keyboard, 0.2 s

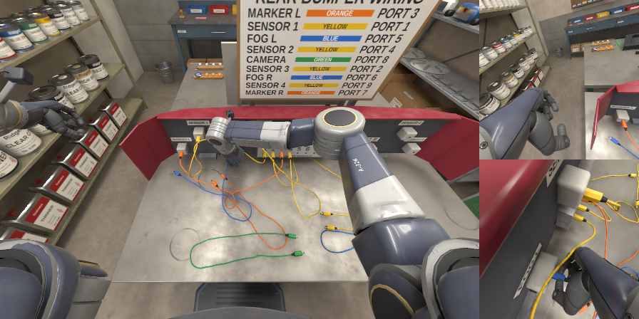R -53 560 452, -46 81 36, 86 51 -3, 1, tips 16 35 105, 19 58 108, 7 45 63, -10 43 56, -22 41 51. L -446 332 364, 33 93 19, 50 0 -87, 15, tips 18 -26 106, 17 -69 107, 6 -44 74, -10 -41 66, -22 -40 59. Base. Head 0 52. Camera 1435, 0 79 61, 100 0 0

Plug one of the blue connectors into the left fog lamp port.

R> w2 x1
